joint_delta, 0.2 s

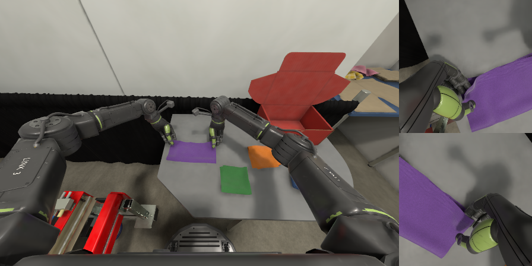R joints 65 14 -68 65 62 -93 45, 513 -70 812, -61 0 -79, 79 1 -61, 21, tips 15 29 124, 21 65 125, 4 65 125, -13 65 121, -28 68 109. L joints 81 31 -101 65 107 -63 38, 531 137 813, -60 -37 -71, -78 6 62, 21, tips 15 -29 124, 21 -65 125, 4 -64 125, -13 -65 122, -27 -67 109. Torso joints 392. Base. Head 0 48. Camera 103 1 1359, 67 0 -74, 0 -100 0

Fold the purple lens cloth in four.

R508489498474490510487499t500500500i500500500m500500500r500500500l500500500 L498495506483496506487500t500499500i500500500m500501500r500501500l500500500 B500500500
